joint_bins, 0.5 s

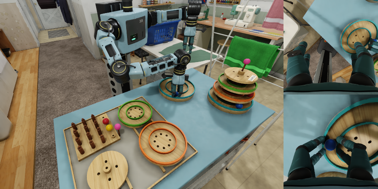R joints 57 29 -61 91 61 -101 -70, 499 -126 52, 0 0 -100, -52 85 0, 27, tips 19 -22 131, 19 21 131, -19 22 131, -19 -21 131. L joints 95 43 -79 111 -82 102 3, 425 137 223, 0 0 -100, 41 -91 0, 112, tips 19 66 131, 19 -66 131, -19 -66 131, -19 66 131. Torso joints 666. Base. Camera 728 -740 555, -48 61 -63, 80 60 -3

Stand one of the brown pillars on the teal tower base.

136 152 142 155 144 111 142 64 128 128 128 128 128 128 128 128 128 128 128 128 128 128 128 128 128 128 128 255 128 128 128 128 128 128 128 128 128 128 128 128 128 128 128 128
